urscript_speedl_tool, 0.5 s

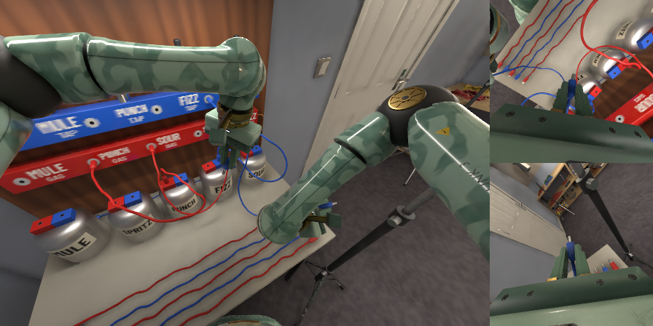R 231 417 254, 79 42 44, 22 48 -85, 14. L -42 283 301, -16 99 3, -86 -16 48, 14. Base. Camera 613, 0 69 72, 100 0 0

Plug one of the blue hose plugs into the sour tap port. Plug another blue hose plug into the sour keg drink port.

speedl(in_tool([-0.003, -0.075, -0.068, 0.00, -0.41, -0.51]), a=5) # right
rq_move(255) # right
speedl(in_tool([-0.245, -0.045, -0.103, -0.15, -0.68, -0.47]), a=5) # left
rq_move(255) # left
set_base([0.000, 0.000, 0.000])
